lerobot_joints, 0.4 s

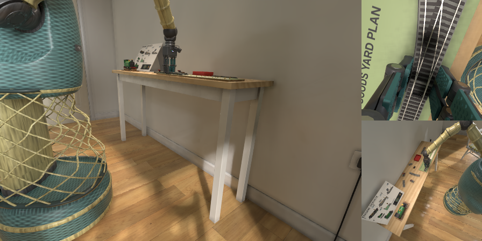R joints 130 -12 47 92 -37 -50 122, 641 261 831, -1 1 -100, -82 -57 0, 34. Torso joints 491. Base. Camera 599 -931 855, 10 95 -29, 99 -10 4
{"j1.pos": 130.1, "j2.pos": -11.6, "j3.pos": 47.3, "j4.pos": 91.9, "j5.pos": -37.2, "j6.pos": -50.4, "j7.pos": 122.2, "grip.pos": 31, "t1.pos": 490.7, "forward.pos": 0.0, "left.pos": 0.0, "turn_left.pos": 0.0}

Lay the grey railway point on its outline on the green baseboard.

{"j1.pos": 130.2, "j2.pos": -11.9, "j3.pos": 47.1, "j4.pos": 92.0, "j5.pos": -37.2, "j6.pos": -50.2, "j7.pos": 122.4, "grip.pos": 22, "t1.pos": 490.7, "forward.pos": 0.0, "left.pos": 0.0, "turn_left.pos": 0.0}
